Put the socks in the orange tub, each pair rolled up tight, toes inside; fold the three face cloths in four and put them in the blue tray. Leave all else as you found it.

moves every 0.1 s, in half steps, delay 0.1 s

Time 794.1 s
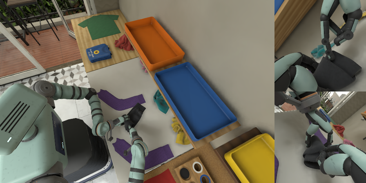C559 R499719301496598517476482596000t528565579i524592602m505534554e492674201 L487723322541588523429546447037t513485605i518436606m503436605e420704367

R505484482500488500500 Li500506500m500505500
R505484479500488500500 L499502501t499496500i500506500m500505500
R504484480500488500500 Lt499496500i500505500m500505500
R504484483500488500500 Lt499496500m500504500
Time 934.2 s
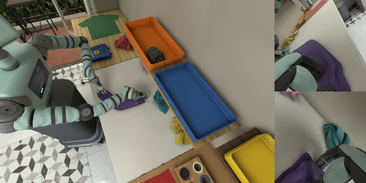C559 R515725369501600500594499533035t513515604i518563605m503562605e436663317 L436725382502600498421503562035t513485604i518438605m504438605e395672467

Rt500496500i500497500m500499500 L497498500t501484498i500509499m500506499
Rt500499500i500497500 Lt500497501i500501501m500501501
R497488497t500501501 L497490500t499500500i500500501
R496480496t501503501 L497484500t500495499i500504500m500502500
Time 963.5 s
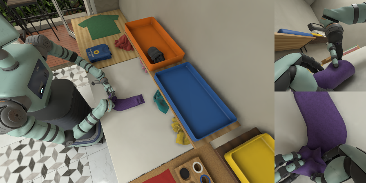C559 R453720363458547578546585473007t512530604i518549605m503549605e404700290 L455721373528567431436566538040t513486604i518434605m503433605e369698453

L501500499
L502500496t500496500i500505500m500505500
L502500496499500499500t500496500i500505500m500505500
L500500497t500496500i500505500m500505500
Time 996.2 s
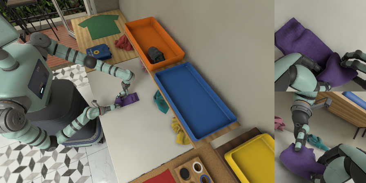C559 R469723352542579545588453499016t514528603i518555604m503558604e374709284 L471720367424547456447415501011t513473605i518449606m504449606e423671414

R503498500501500489500t499501500i500498500m500498500
R503498500499502490500t500507498i500495499m500497500
R503498500499502490500t500510497i500493498m500496499
R503498500501500489500t501510497i500492498m500496499
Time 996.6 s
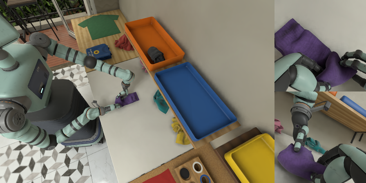C559 R470723352549575545584446499011t514530603i518553604m503556604e372709285 L471720367424547456447415501011t513473605i518449606m504449606e423671414

R501498501501500489500t501509497m500496499
R503500500499500490500i499493498
R503500500499500490500i499492498m500498500
Rt500508497m500498500
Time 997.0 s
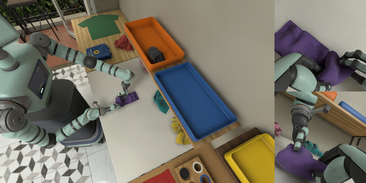C559 R471723352554571545580440499006t514533602i518552604m503552603e370709288 L471720367424547456447415501011t513473605i518449606m504449606e423671414

hold
Rt500509497i500491497
Rm500498499
hold
Rt501510497m500497499
hold
hold
Ri499490497
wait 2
Rt500510496 Lt500498499i500501500
Rm500497500 L496494501t500500499i500500499m500499500
Lt500503500i500497500m500496500
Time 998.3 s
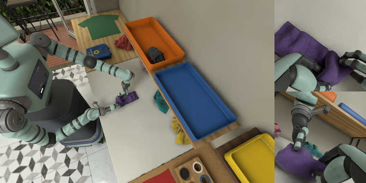C559 R471723352555570545579438499005t514534603i517552605m503550604e369710289 L471720367424547456447415501011t513473605i518449606m504449606e423671414

L496494501t500501500i500499500m500498500
Rt501511496i500489497 Lt500505500i500495500m500495500
L497494503t500502500i500498500m500498500
Rm501497499 L502492517t500505500i500494500m500495500
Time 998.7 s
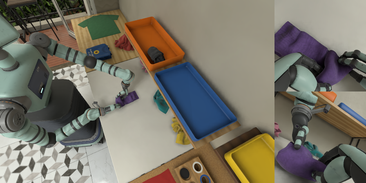C559 R471723352555570544579438499004t514534603i517551605m503550605e369710289 L471719367424547456447415501017t513475605i518446606m503446606e422671414

Rt501512496i500489496 L507490534t500501500i500499500m500499500
Rm500496499 L508490541t500504500i500496500m500495500
L509488540500498497500t500501500i500500499m500499500
Ri499488496m500496498 L513486529499498487500t500504500i500497500m500496500
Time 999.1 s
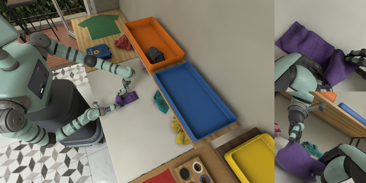C559 R471723352555570545579438499004t514533603i518551605m504549605e369710289 L473718373424547456447415501024t513479605i518442606m503443606e423670417

Rt500513495 L515486516497498476500t500501500i500499500m500499500
L516484512496496471500t500503500i500497501m500497500
L517484509494496470500i500499500m500499500
L517486509494496470500t500503500i500498500m500497500
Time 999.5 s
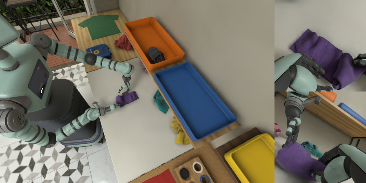C559 R471723352555570545579438499004t514533603i518551606m503549604e369710289 L477716377433557453435424501029t513481605i518439606m503439606e420674424

L518486511496496469500t500501500i500499500m500499500
L518486511497496470500t500502500i500498500m500498500
L517486509496496471500
L517486509494496470500t500503500i500498500m500498500
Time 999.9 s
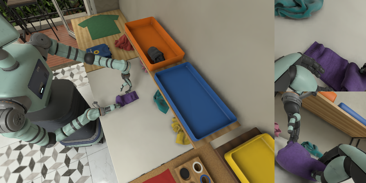C559 R471723352555570545579438499004t514533603i518551606m503549604e369710289 L482714379449570449419441501034t513484605i518438606m503437606e416678430

L518488508496496469500t500502500
L523496501499494469500i500498500
L527504491500492467500t500501500m500499500
L530506486500492465500
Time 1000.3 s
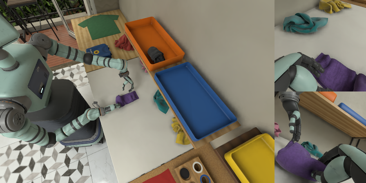C559 R471723352555570544579438499004t514533603i518551606m503549604e369710289 L487712381468578446408462500038t512486605i518436606m503435606e412682432

L532506484500492465500t500502500i500499500m500499500
L530506486502490466500
L530508489502490466500i500499500m500499500
L530508486500492465500
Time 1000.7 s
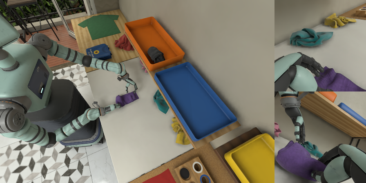C559 R471723352555570544579438499004t514533603i518551606m503549604e369710289 L495714378492583445401487493040t512487605i518434606m503435606e408687430

L530510486500490465500t500501500i500499500m500498500
L530510486500490465500
L532508487502490466500t500501500i500499500e494508481
L532508487502490466500e498506477
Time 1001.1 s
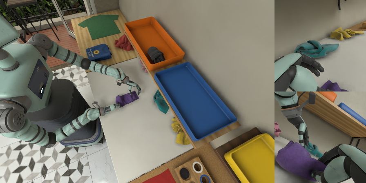C559 R471723352555570544579438499004t514533603i518551606m503549604e369710289 L503717375518582446402513487042t512488605i518434606m503433606e405690426

L529510487502492466500
L515512489500496479500
L502512493500498492500
L499512496
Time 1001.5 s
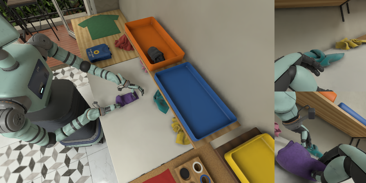C559 R471723352555570544579438499004t514533603i518551606m503549604e369710289 L510719372538576447408534482043t512488605i518433606m503432606e404692422

L499512496
L499512496
L499510496
L497504497
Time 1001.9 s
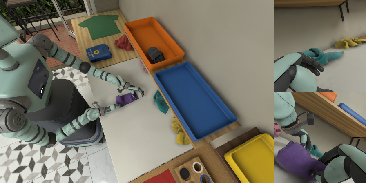C559 R471723352555570544579438499004t514533603i518551606m503549604e369710289 L510723371539576448408535482043t512488605i518433606m503432606e404692419

hold
Lt499502500
Lt499503500
hold
Lt499504500
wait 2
Lt498504499
Lt498505499
hold
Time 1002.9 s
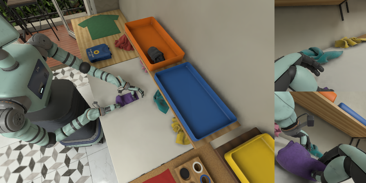C559 R471723352556570544579438499004t514533603i518551606m503549604e369710289 L510723371539576448408535482043t514488604i518433606m503432606e404692419

hold
hold
Lt497504501
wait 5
L499500501500500500500
hold
hold
L497500500t496504500
Lt496504499
hold
Lt496504499
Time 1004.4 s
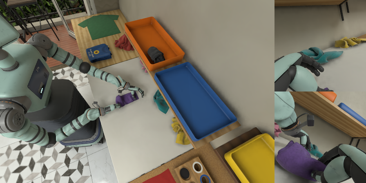C559 R471723352556570545579438499004t514533603i518551606m503549604e369710289 L510723371539576448408534482044t513489605i518433606m503432606e404692419

hold
hold
hold
hold
hold
hold
hold
Lt496503501
hold
hold
hold
hold
hold
Lt496503499
hold
hold
hold
hold
hold
hold
hold
Lt497503500
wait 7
R504492502501494513500
R510488502499488528500
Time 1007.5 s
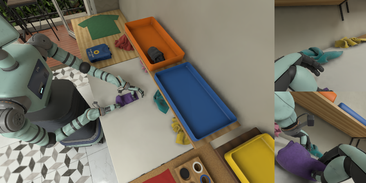C559 R471723352556570545579438499004t514533603i518551606m503549604e369710289 L510723371539576448408534482044t513489604i518433606m503432606e404692419

R511490501497484535500
R508490500497484535500e587466445
R508488503496484534500
R510488505496486534500
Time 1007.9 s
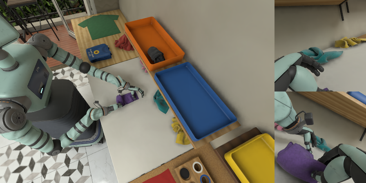C559 R473722353533581548591458508004t514533604i518551606m503549604e386705276 L510723371539576448408534482044t513489604i518433606m503432606e404692419

R510490505496486534500
R510490505496484534500
R510490505493484534500
R510490505493486534500
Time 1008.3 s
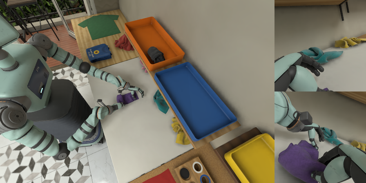C559 R474721354506588547596482520004t514533604i518550606m503548604e402697271 L510723371539576448408534482044t513489604i518433606m503432606e404692419

R510492505490486534500
R510494505490484534500 Lt497502500
R510494505490484534500
R508494506489486532500
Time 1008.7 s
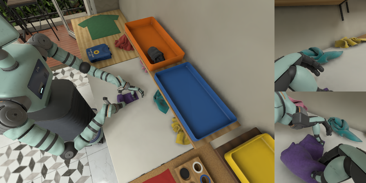C559 R476720354479589540595509531004t514533604i518550605m503548604e415687272 L510723371539576448408534482044t513489604i518433606m503432606e404692419

R510494508487486531500
R510494508487486531500
R508496506486490532500m500497499
R508498506484496530500
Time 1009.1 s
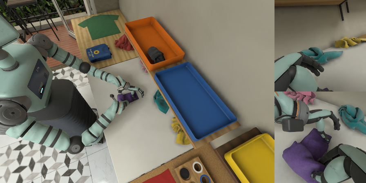C559 R478719355454584529586534539004t514533604i518550605m503548604e426679279 L510723371539576448408534482044t513489604i518433606m503432606e404692419

R508498506486500529500
R508500506486500529500
R508500506484500530500
R507500505484500530500
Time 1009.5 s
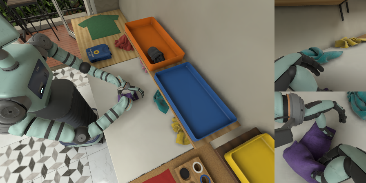C559 R479719356435573520574557535003t514533604i518549605m503548604e434671290 L510723371539576448408534482044t513489604i518433606m503432606e404692419

R507500505485500528500
R507500505486500526500
R501500501489500518500e505424633
R494498500494500508500
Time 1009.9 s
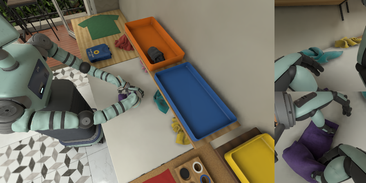C559 R481719357420558513559575529003t514533604i518549605m503548604e438660310 L510723371539576448408534482044t513489604i518433606m503432606e404692419

Re499482531
Lt497501500
hold
hold
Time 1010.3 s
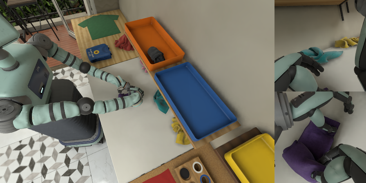C559 R481719357417555511556578527003t514533604i518549605m503548604e438654321 L510723371539576448408534482044t513489605i518433606m503432606e404692419

Lt497502500
hold
hold
R492496497499500501500e501516477
R486496494e505528458
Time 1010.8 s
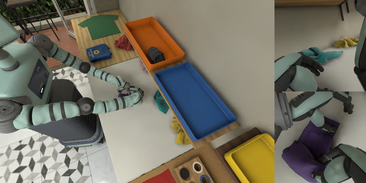C559 R481719357418556511556578526003t514533604i518549605m503548604e438654321 L510723371539576448408534482044t513489605i518433606m503432606e404692419

R485498492498500504500e499522466
R485496492e499514482
R485498495498500504500e501512489
R487496495498500504500e499506493
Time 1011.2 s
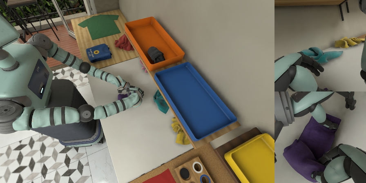C559 R479719356416554510555580525003t514532604i518549605m503548604e438659314 L510723371539576448408534482044t513489605i518433606m503432606e404692419

R487498495e499506493
R489496497500500503500e499504493
R487496495e499504496
R489498494500500503500e499506496
